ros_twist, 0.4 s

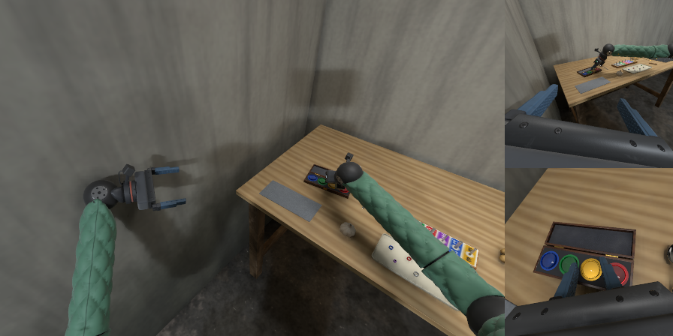R 921 -320 47, 64 -6 -76, -9 -100 0, 39. L 672 266 236, 44 -88 -19, -88 -38 -29, 110. Camera 147 4 765, 76 4 -65, 5 -100 0

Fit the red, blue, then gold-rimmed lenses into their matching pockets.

right_twist: {linear: {x: -0.091, y: 0.010, z: 0.153}, angular: {x: 0.00, y: 0.02, z: 0.00}}
right_gripper: {position: 0.039}
left_twist: {linear: {x: 0.001, y: 0.000, z: -0.001}, angular: {x: 0.00, y: 0.00, z: 0.00}}
left_gripper: {position: 0.110}
